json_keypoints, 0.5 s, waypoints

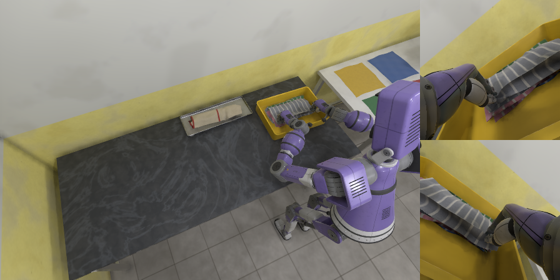R 571 -201 62, 34 -1 -94, 94 -2 34, 0, tips 13 40 125, 19 52 126, 3 50 125, -12 47 122. L 582 22 56, 34 -1 -94, -94 3 -34, 0, tips 16 -38 125, 24 -49 125, 5 -49 125, -12 -47 122. Base. Camera -27 793 1308, 45 -19 -87, -38 -92 0
{"right": {"points": [530.0, -198.8, 174.9, 561.9, -200.3, 58.8, 580.7, -200.8, 65.7], "thumb": [13.4, 39.9, 124.7], "index": [18.8, 51.8, 125.9], "middle": [3.4, 50.1, 125.1], "ring": [-12.5, 46.5, 121.7]}, "left": {"points": [541.4, 23.6, 168.7, 572.9, 22.6, 52.5, 591.7, 21.9, 59.3], "thumb": [15.7, -37.9, 125.0], "index": [23.9, -49.2, 125.3], "middle": [4.6, -48.7, 125.1], "ring": [-12.3, -46.6, 121.9]}, "base": [0.0, 0.0, 0.000]}

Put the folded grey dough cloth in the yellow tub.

{"right": {"points": [529.3, -198.8, 178.9, 560.9, -200.3, 62.8, 579.9, -200.8, 69.7], "thumb": [16.4, 53.4, 118.2], "index": [20.3, 45.3, 122.4], "middle": [4.4, 51.1, 123.1], "ring": [-12.5, 52.0, 121.7]}, "left": {"points": [541.3, 23.3, 172.1, 572.6, 22.3, 55.8, 591.4, 21.7, 62.6], "thumb": [16.7, -52.4, 118.5], "index": [20.4, -44.1, 122.3], "middle": [4.1, -50.7, 123.1], "ring": [-12.8, -52.1, 121.9]}, "base": [0.1, -0.2, 0.000]}
